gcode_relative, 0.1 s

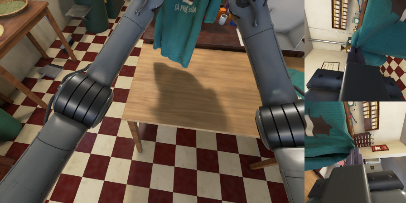R 899 -129 1273, 99 -1 -12, 12 0 99, 2. L 900 60 1273, 99 0 -12, -12 0 -99, 4. Base. Head 8 58. Camera 229 10 1436, 53 7 -85, 14 -99 0

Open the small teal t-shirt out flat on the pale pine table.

T1 G91 G1 X-1.8 Y0.0 Z-9.1 A-0.1 B0.6 C0.0 S0.0
T2 G91 G1 X-1.6 Y-0.2 Z-9.6 A0.2 B0.6 C-0.2 S6.3
